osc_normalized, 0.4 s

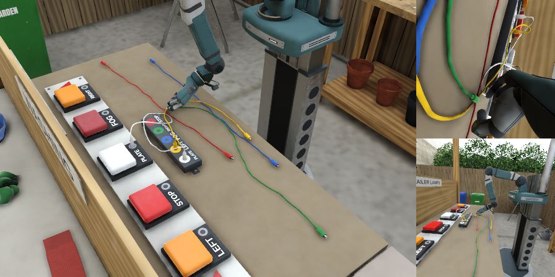R 472 -111 28, 44 -66 -61, 81 59 -6, 17, tips 17 25 106, 17 69 108, 7 43 74. Base. Camera 1110 1033 1005, -43 -60 -67, -81 59 0

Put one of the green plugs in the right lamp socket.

[0.020, -0.003, -0.117, -0.015, 0.029, 0.021, 0.65, 0.000, 0.000, 0.000, 0.000, 0.000, 0.000, 0.000, 0.000, 0.000, 0.000, 0.000, 0.000]
